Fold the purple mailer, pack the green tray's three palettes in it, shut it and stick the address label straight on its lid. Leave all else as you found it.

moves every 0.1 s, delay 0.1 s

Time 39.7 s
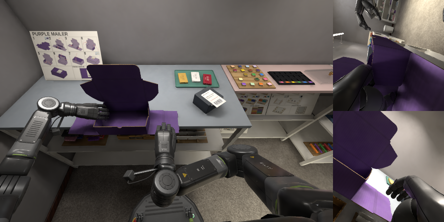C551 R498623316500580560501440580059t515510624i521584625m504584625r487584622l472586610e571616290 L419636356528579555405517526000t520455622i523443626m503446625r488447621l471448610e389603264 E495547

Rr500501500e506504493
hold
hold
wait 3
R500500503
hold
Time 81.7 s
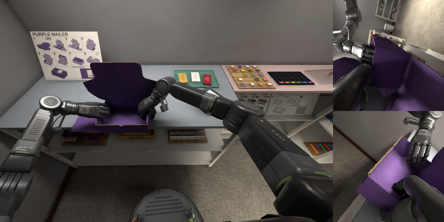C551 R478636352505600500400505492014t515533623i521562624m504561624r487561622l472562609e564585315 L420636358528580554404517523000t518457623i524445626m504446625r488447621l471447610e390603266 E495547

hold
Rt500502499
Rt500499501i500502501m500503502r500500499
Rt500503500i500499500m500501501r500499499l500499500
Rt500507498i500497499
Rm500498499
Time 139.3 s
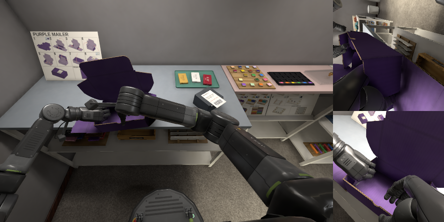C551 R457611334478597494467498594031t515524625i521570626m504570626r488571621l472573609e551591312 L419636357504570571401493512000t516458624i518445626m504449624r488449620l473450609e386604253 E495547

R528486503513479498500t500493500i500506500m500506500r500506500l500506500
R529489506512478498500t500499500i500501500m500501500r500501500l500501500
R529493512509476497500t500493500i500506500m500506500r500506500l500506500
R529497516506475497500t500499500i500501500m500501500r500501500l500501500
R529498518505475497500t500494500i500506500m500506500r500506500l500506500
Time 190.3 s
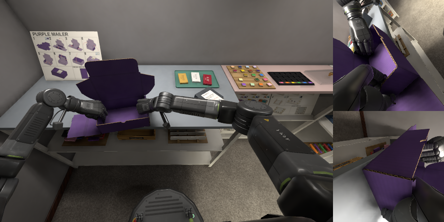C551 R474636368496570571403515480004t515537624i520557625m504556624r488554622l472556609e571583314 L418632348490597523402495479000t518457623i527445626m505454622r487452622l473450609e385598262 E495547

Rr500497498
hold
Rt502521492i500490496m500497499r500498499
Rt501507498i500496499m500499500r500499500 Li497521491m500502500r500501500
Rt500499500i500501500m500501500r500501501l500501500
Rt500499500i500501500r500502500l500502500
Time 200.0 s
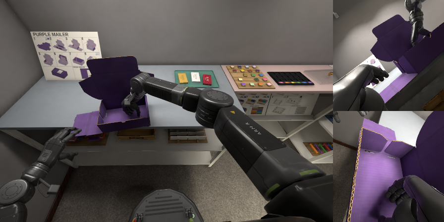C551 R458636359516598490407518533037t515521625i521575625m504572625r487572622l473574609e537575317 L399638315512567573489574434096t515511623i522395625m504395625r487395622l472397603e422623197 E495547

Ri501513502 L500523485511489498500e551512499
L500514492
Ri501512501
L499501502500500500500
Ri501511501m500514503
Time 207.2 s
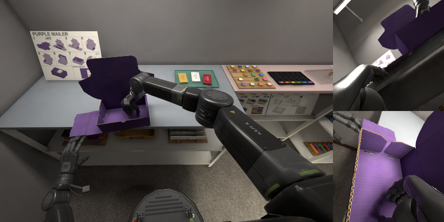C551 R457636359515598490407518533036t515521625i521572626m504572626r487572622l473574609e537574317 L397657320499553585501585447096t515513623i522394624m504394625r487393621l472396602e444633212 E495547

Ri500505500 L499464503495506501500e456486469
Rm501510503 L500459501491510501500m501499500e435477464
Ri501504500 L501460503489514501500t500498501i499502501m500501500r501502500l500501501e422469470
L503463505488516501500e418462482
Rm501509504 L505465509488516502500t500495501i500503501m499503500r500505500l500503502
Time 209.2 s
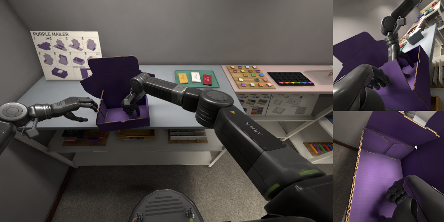C551 R458636360515598490407518533036t515521625i521572626m504572625r487572622l473574609e538574317 L415617344538588528428547448055t515489624i521423624m504415625r488415622l473412609e375592245 E495547

L513514516499519503500t500499500i500499501m500501500r500504500l500505500
L510512512499514504500t500493500i500505501m500501500l500504500
Rm500510503 L506510507498509503500t501485499i499512500m500502500r500505500l500505500
L505508505499506503500t502475496i499515498m500505499r500504500
L504507505499506503500t501478496i499516498m500507499r500506500l500505500
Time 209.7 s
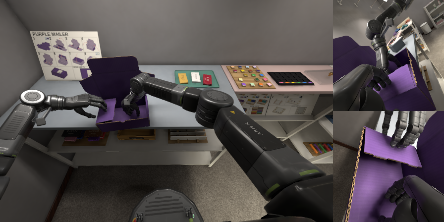C551 R458636359515598490407518533036t515521625i521572626m504572625r487572622l473574609e538574316 L420622350541590514415543470046t515481624i521421625m504418625r488420622l473418609e384595264 E495547

L504506505499506503500t501478494i500516497m500510499r500504500
L505504505t500492498i500509499m500505500r500507500l500507500
L505503504500502501500t498499500i500504500r500508500l500508500
Ri501501500 Lt497505501i500499501m500498501
Rm501510503
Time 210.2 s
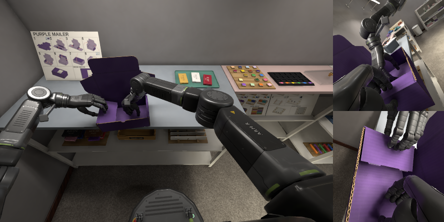C551 R458636360515598490407518533036t515521625i521572626m504572625r487572622l473574609e538575317 L421624351539592511411540476027t517472623i521433624m504427624r488430622l473428609e386594269 E495547

Lt498503501i500497501
Lt499502501
L501502501500501500500
L501504504499506504500t500499500i500501500
Ri500500501 L502506506498511509500
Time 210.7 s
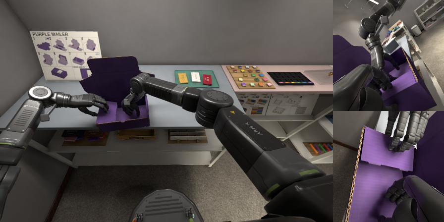C551 R458636359515598490407518533036t515521625i521573625m504572625r487572622l473574609e538575316 L421624351539592510411540478035t515477624i521430625m504425625r488431622l473429609e387594270 E495547

L504511507497512514500t501500499i500500499m500499500r500499500l500498500
L504517505497509517500t500499499i500501500m500501500r500501500l500499500
Rm500510503 L503520502497505518500i500502500m500502500r500501500l500501500
Ri500499500 L502519500498503519500t500502501i500498501r500501500l500498500
Rm499509503 L502514499498501520500t500498500i500501500m499500500l500501500
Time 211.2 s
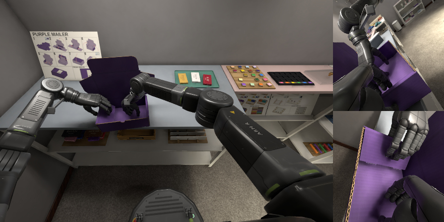C551 R457636359515598490407518533036t515521625i521573626m504572625r487572622l473574609e538574316 L421630353516599501402516491035t515477623i521429625m504426625r488432622l473429609e390590278 E495547

R506510497t500499500i500501500m499511503r500502500l500502500 L501509499499500519500t501486498i500507499m500502500r500501500
R506495497 L500504500499500513500t502475493i500514497m500505499r500503499
R506476499498501497500t500498500i500503500m500513503r500503500l500503500 L499501500r500502499
R503454501499502498500t500498500i500502500e505473507 L500499499500500501500t502480493i499513496m500504498
R502440501500503500500t500497500i500502500m500499499r500502500l500502500 L499499498e496497498
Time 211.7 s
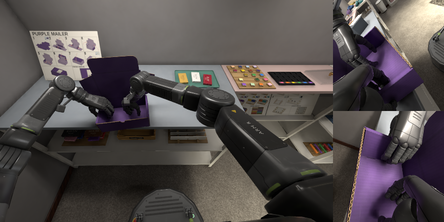C551 R459631358517598488408520534044t515520625i521574625m504583628r487575622l473577609e540570317 L420634352495600499401495491023t516469622i521431625m504430624r488433621l473429609e390589278 E495547

R506447495503508504500m500493498 L499499498t502478492i499517495m500506499r500503500l500504500
R510462489505514508500t500497500i500502500m500494498r500502500l500503500 L499498498
R515474484508519512500m500496498 L499498499i500518495
R515480481509520514500t500498500i500503500m500500499r500503500 L499498499t502478492i500518495m500506499r500503499l500502500
R514483480509521515500t500498500l500502500 L499499499
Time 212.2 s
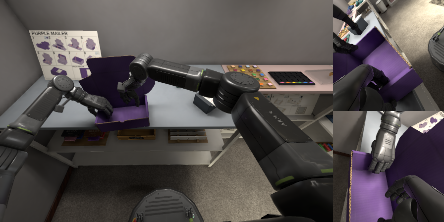C551 R462610355504600495415506553046t515517625i521577625m504578626r487577622l473580609e558562320 L420633351495600500401495491021t515468623i521432625m504433624r487434621l473433609e389588277 E495547

R513484479509521515500t500498500i500502500m500502500 L498499499t502476491r500503499l500502500
R512486481508519513500
R510488484507516511500 Li499518495m500505499l500502500
R506492491504510507500
R503496496 Lt503479492m500505499r500502500l499502500
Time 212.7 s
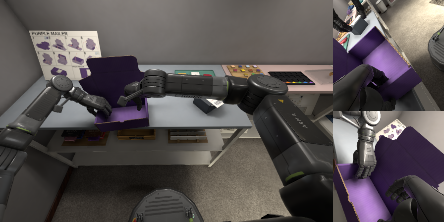C551 R466604348484598510436482574049t515515625i521579625m504579625r487579622l473582609e570564319 L419633352495600500401495491014t515465622i521435625m504435624r487436621l473435609e389588277 E495547

hold
L501499499t503479492i499516495m500505499l500502500
Li499517495m500505499r500502500l500502500
hold
Lt503483493i499516494m501505498l500503500
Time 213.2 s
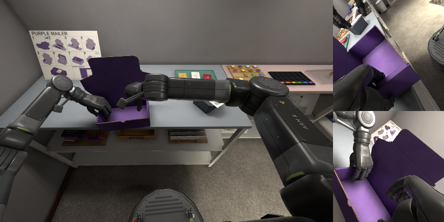C551 R467603347482598512439479576050t515515625i521579625m504579625r487579622l473582609e571565319 L419633352495600500401495491004t515459621i521439625m504439624r487439621l473438609e389588277 E495547

hold
Lt503482493i499517494m500506498r500502500
R501499498 L501498497
hold
L501498497t503480491i499518493m501506498r501502500l500502500
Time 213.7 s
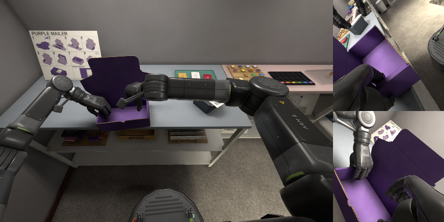C551 R467603347482598512439479576050t515515625i521579625m504579625r487579622l473582609e571565319 L419633351495600500401495491004t515459622i521440625m504440624r487440621l473441609e388588277 E495547

hold
R501499499
hold
L502498500m500506497r500502499
R500500500501501501500 L505498502
R500502501502503502500 L509498506
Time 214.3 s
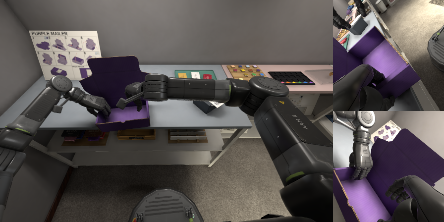C551 R467603347482598512439479576050t515515625i521579625m504579625r487579622l473582609e570565319 L419633351495600500401495491004t515460622i520441625m504441624r488441621l473443609e389588277 E495547

R498505503504506504500 L516499512
R497507504506508506500 L521499517500501500500
R496508506508510507500 L527498521
R495510506508511507500 L529498523
R494510507508511507500e489519496 L531498524501501501500
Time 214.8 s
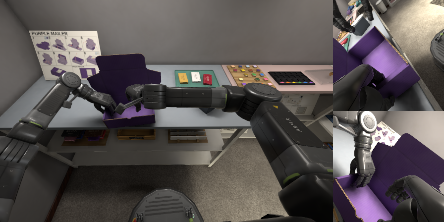C551 R465606350476594523451468581050t515515625i521579625m504579625r487579622l473582609e568573317 L428633359495600499400495492004t515460622i520441625m504441624r488442621l473443609e398587286 E495547

R494510506508511507500e488519496 L530499524
R495509506509510507500e489519495 L528498522501502500500
R496509504508509506500 L526499519
R497506504506507505500 L520498515
R498504502504505503500 L513499510
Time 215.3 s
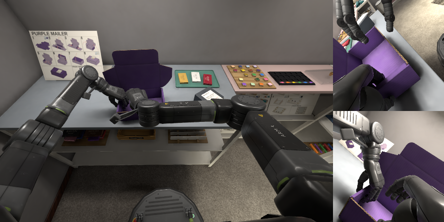C551 R462611353472587540469453582050t515515625i521579625m504579625r487579622l473582609e563582315 L441633370495600500400495495004t515460622i520441625m504441624r488442621l473443609e411584297 E495547

R496504500 L506499504
R493505499 L503500501
R488507498500501500500 L501501499
R484508497 L501503499
R482510497 L501504499
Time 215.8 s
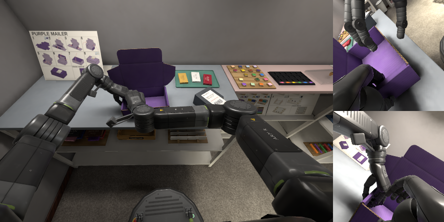C551 R458614354471586543473450582050t515515625i521579625m504579625r487579622l473582609e557585314 L443634372495600500400495495004t515460622i520441625m504441624r488442621l473443609e413584298 E495547

R483510497e482504498 L501505499
R486509498 L501506499
R490506499 Lt504480491m500506497
R494503499 L501506499499500501500
R498500499
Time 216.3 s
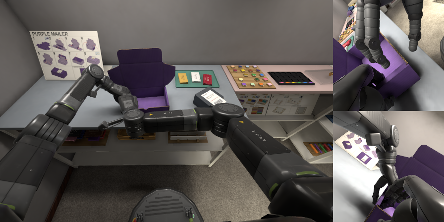C551 R450619353472586543473450582050t515515625i521579625m504579625r487579622l473582609e550587313 L444634372495600501400495495004t515460622i520441625m504441623r488442621l473443609e413584299 E495547

hold
hold
L500506498
hold
R501498501
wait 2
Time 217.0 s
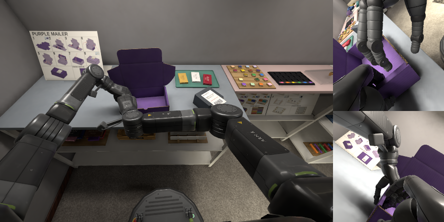C551 R450618354472586543473450582050t515515625i521579625m504579625r487579622l473582609e550587313 L443634372495600500400495495004t515460622i520441625m504441623r488442621l473443609e413584299 E495547

hold
R501507499500499500500 L500505499t503482493i501514495r499500500
R502514499 L500504499t503487495i501512496m500504498
R502517500500499500500 Lt502490497i501510497m500503499
R502513500 L500504498t501492497i500509497
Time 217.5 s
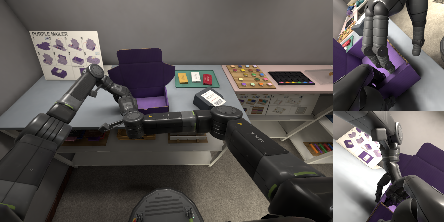C551 R450622353471586542472450582050t515515625i521579625m504579625r487579622l473582609e551588313 L443634372495600500400495495004t516460623i521441625m504441623r487442621l473443609e413584299 E495547

R501511500 L500503498t501493498i499508498m500502500r501500500
R501514500e499503499
R501513501i500497500 Lt501493499i499507498m500501500
R501512502 Lt501493498r500499500
Ri499493501
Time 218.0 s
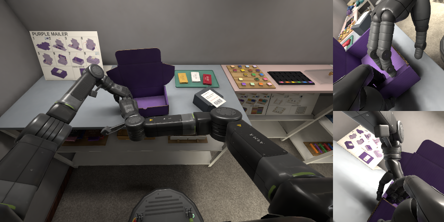C551 R450624353469584544472447580052t515515625i522585625m504579625r487579622l473582609e551590312 L443634373495600500400495494005t516462624i521442625m504442624r488442621l473443609e413584300 E495547

Ri499492501 Li500506498
Ri499491501
Ri499490500
Ri499489500
Ri499488500 Lt500494498
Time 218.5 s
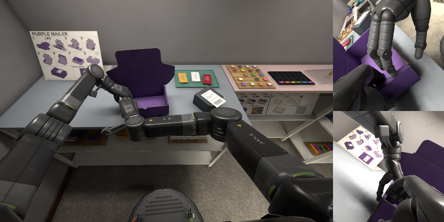C551 R450624354469584545472447580052t515514625i521584625m504579625r487579622l473582609e551590312 L443634373495600500400495494005t516462623i521442625m504442624r488441621l473443609e413584299 E495547

hold
Ri500487499
Ri500487499 Li500506498
Ri500486499 L500500500500500500500
hold
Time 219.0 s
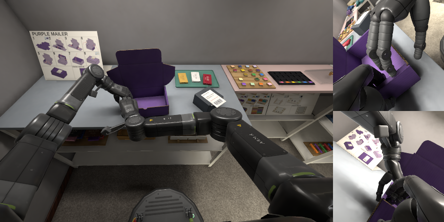C551 R450624354469584545473447580051t515514625i521582625m504579625r487579622l473582609e551590312 L443634373495600501400495494006t516462623i522442625m504441624r488441621l473443609e413584299 E495547

Ri499486499
Ri499485499
L500500500
Ri500484499
Ri500484498
hold
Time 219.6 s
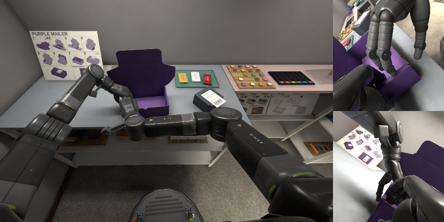C551 R450624354469584545473447580051t515514625i521581626m504579625r487579622l473582609e551590312 L443634373495600500400495494006t516462623i522442625m504441624r488441621l473443609e413584299 E495547

Rt500499500m500501500r500501500l500501500
R502507499 Lt501491498i499507498m501502499l500501500
R502500498 L499501499
R505489497t500499500r500502500l500501500 L499501498t500496499i500503499m500501500
R510476495r500501500 Lt499500500i500501500r500501500
